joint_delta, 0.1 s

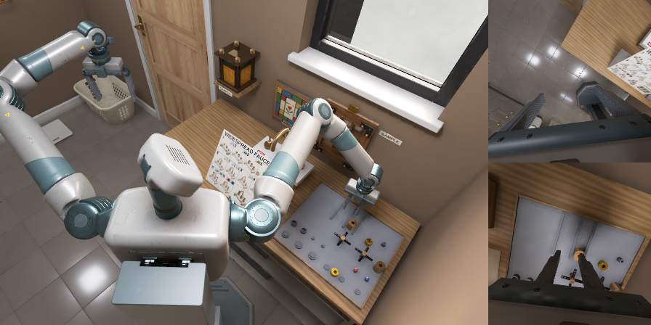R joints 103 23 123 101 84 52 95, 359 -681 117, 0 0 -100, -55 -84 0, 45. L joints 129 44 -112 89 -63 98 -139, 605 321 515, 0 0 -100, 0 -100 0, 128. Torso joints 822. Base. Camera -328 -185 1279, 63 -1 -78, 2 -100 2

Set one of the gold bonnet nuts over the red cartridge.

R482586497470506501450500 L499500500501499499501500 T501 B500500500
